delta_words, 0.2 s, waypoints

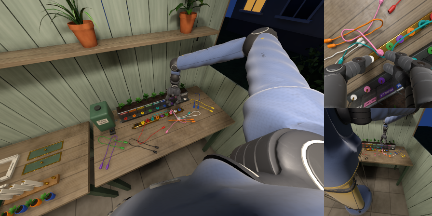R 95 719 687, -2 99 -12, -97 1 25, 26, tips 0 -25 177, 15 24 179, -15 23 178. Base. Camera 1738, 0 75 66, 100 0 0

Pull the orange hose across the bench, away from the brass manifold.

R right 2 down 5 near 38 tipaway 3 cw 11 tipright 1t500501500i500500500m500500500 B500500500
